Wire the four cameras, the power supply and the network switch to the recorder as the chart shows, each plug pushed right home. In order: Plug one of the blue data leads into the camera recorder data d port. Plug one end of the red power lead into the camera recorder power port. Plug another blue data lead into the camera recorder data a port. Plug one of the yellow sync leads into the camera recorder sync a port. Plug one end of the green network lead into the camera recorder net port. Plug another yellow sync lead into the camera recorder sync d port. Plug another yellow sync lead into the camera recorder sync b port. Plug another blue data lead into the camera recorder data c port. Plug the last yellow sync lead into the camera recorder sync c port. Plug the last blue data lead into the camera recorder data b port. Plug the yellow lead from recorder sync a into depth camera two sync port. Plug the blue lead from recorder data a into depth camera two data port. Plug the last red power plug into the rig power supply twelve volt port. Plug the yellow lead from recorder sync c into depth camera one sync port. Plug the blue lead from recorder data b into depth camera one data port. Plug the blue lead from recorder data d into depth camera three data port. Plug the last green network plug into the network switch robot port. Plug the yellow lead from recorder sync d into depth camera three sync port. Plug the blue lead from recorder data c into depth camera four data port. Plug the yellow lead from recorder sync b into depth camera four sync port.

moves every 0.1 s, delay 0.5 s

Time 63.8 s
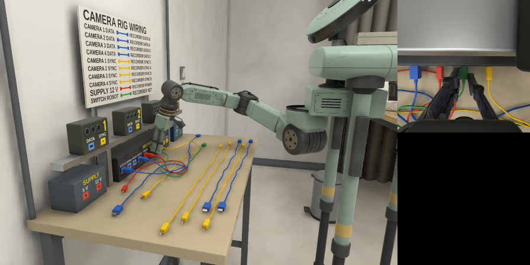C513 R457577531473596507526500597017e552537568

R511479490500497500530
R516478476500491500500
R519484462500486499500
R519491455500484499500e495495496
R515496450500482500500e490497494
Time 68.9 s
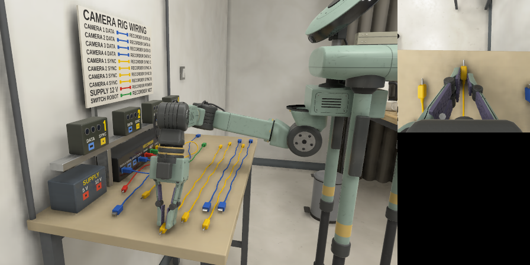C513 R480584405493596473403500525013e503541509

R498479504500501500500
R488472515500505500500
R478470526500509500500
R472468532500512500500e509482516
R471468532500512500500e509482514
R471468532501512500500e509483512
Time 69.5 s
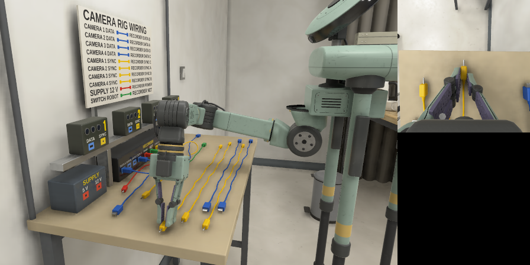C513 R480582406493596473403500525013e503540509

R471470533501512500500e508485510
R473470536500513501500e509485512
R477473539500513501500e511487516
R485478545500513500500e514489522
R494485550500514500500e517491529
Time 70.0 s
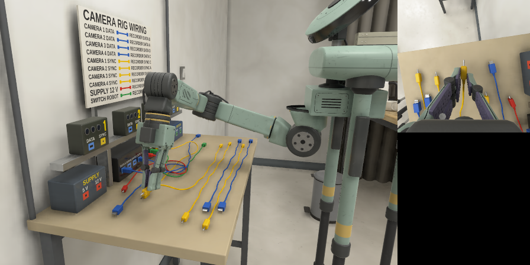C513 R467565420489596474409500542013e507532515

R503492553501513500500e521496536
R510497553501512500500e523500539
R513499552500512499500e526501539
R513500552500512499500
R513501551500512499500
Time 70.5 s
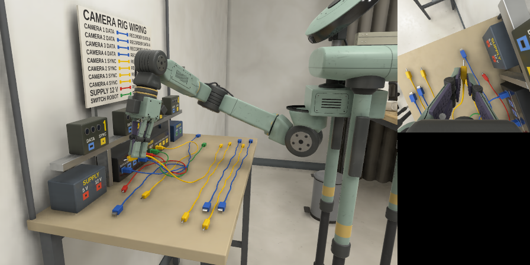C513 R456551441483596478422500562013e512525523

R513501552501512499500e530503532
R513500552501511499500e532502530
R514500552500512499500e533503528
R514500551500512500500e533505526
R513501552501512500500e534505524
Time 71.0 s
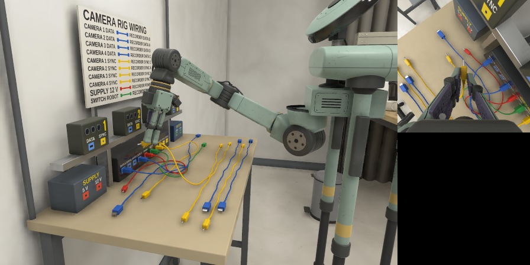C513 R461550469478596482438500579013e525525544

R513500553501512499500e533505521
R513500551500511499500e532505518
R513500552500512500500e533505517
R514500552500512500500e533505515
R514500552501512499500e530505512
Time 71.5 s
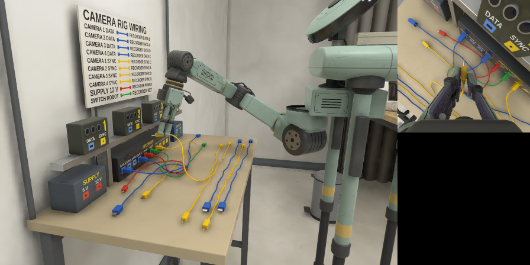C513 R468550497474596488457500590013e542528560

R513501551501512499500e528505510
R512502551500512500500e528505509
R511504551500512500500e526504507
R508510548501512500500
R504515541501511500500
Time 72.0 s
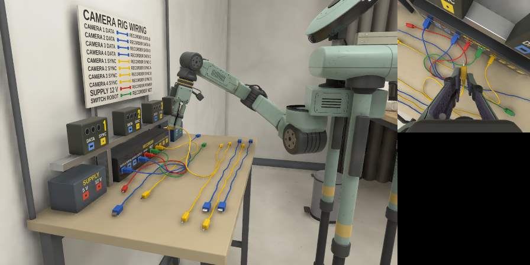C513 R476550526473596493478501598013e561531570

R499520533500510500500
R496525528500510500500
R493527522501509500500e505511503
R492528518501508500500e502509502
R492530518500508500500e500512502
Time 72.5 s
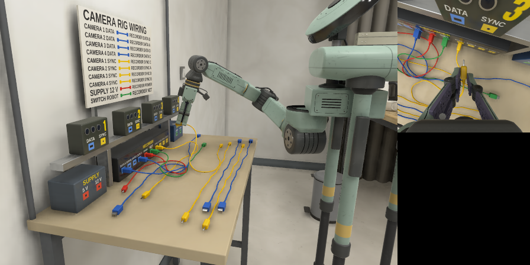C513 R481553552472596500500500600013e575534575

R492530517500508500500e500514502
R493525515500507500500e498510501
R494520512501505500500
R497511506
R499503502500501501500
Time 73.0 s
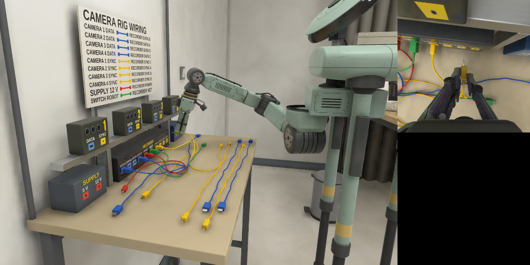C513 R478567565473596504517500599013e578541577

hold
hold
hold
hold
hold
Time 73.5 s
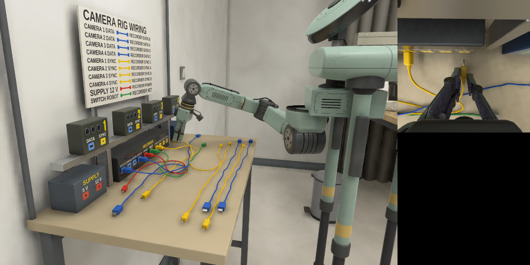C513 R475578571473596507525500597013e577546577

R497500501500500499500
R494500502
R492500501500499499500
R492500502
R492500502
R492500502
R491500502
R490501502
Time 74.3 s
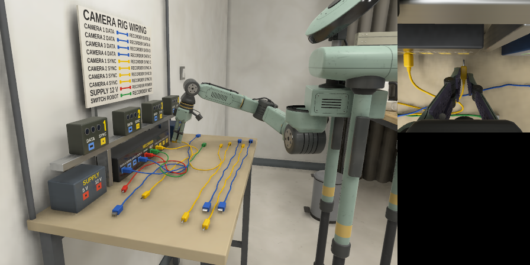C513 R474577572474596507526500597013e576546577

R490501503
R490501503
R491501502
hold
hold
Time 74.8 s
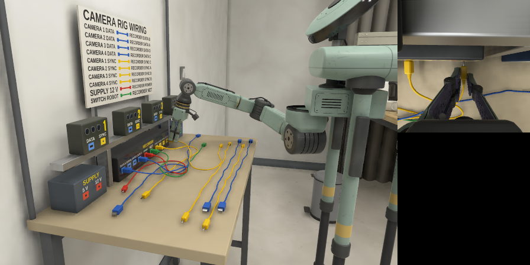C513 R470577573475596507525500597013e571546576

R498501500
R501501500
hold
R501501500
R501500499500500500500
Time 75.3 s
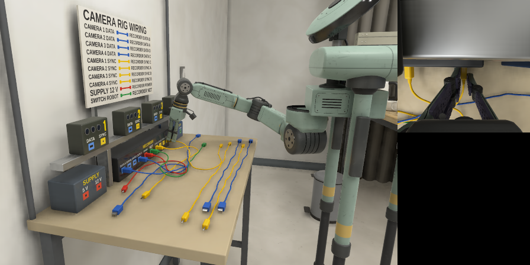C513 R468577573476597506525500597013e569545576

hold
R501500500500500499514
R501500500500500499509
hold
hold
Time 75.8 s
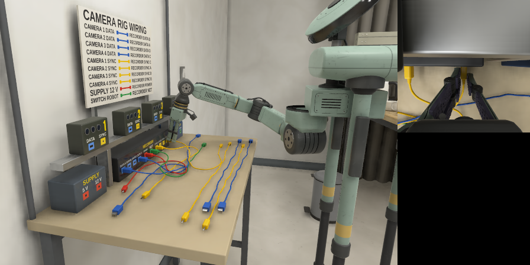C513 R468577573474596507525500597013e570546576

R501499500
R504490498e505492500
R509481495500499500534e507488500
R516478483500495500500e512491501
R521481468500491500500e515495502
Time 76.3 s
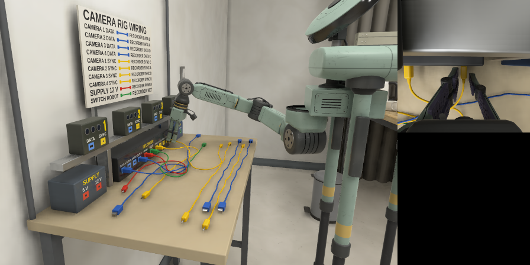C513 R468577573474596507525500597022e570546576

R522488457500487500500e513498502
R521493451499484500500e511501502
R516498448499484499500e503503501
R511499446499484499500e493501499
R506500443499483499500e486501498
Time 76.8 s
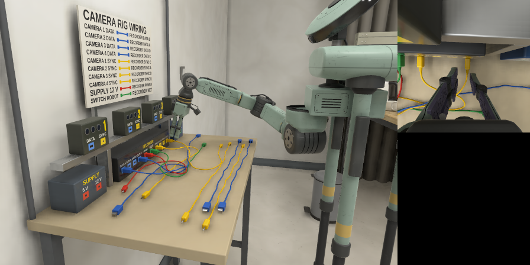C513 R473570568474596506521500598029e573542576

R503500443499484500500e482500497
R502501442499484500500e477499495
R502501443500484500500e473498493
R501501443500483500500e470497491
R501501443499483500500e470496490
